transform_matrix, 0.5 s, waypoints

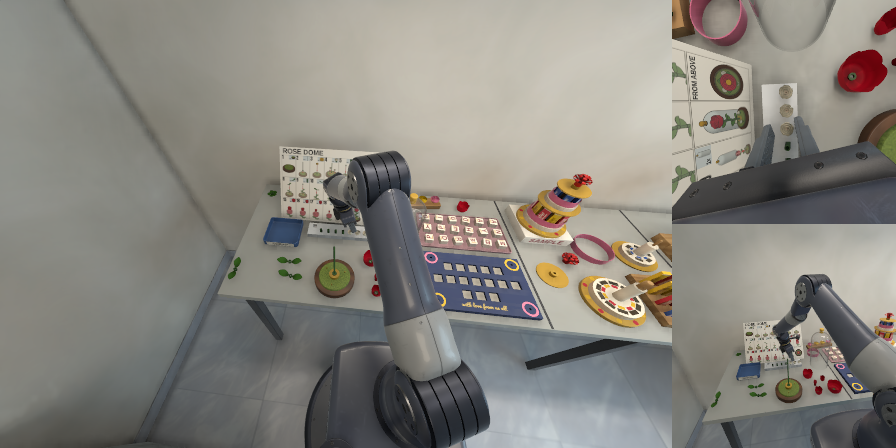R 599 154 70, 7 -28 -96, -97 -25 0, 31. Base. Head 6 50. Camera 18 162 779, 63 6 -77, 10 -100 0
matrix: 0.237 -0.969 0.074 0.599 -0.926 -0.249 -0.284 0.154 0.293 -0.001 -0.956 0.070; gripper: 0.031
base: 0.000 0.000 0.000
head: 0.099 0.878

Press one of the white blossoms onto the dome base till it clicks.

matrix: 0.237 -0.969 0.074 0.598 -0.926 -0.249 -0.284 0.161 0.294 -0.001 -0.956 0.037
